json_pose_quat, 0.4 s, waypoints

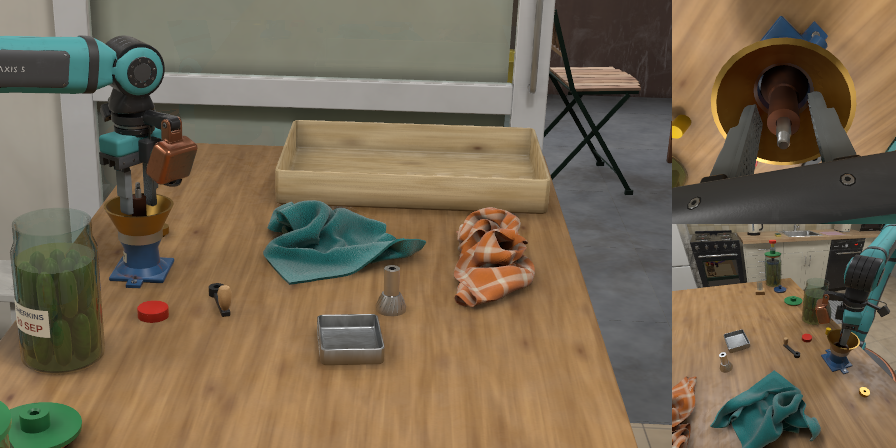R 290 242 123, 0 0 -100, 41 91 0, 40. Camera 1017 -1317 767, -23 90 -37, 97 25 1
{"arm": {"position": [0.290, 0.242, 0.123], "rotation": [0.001, 0.208, 0.978, 0.000], "gripper": 0.040}}

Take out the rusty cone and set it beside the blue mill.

{"arm": {"gripper": 0.000}}
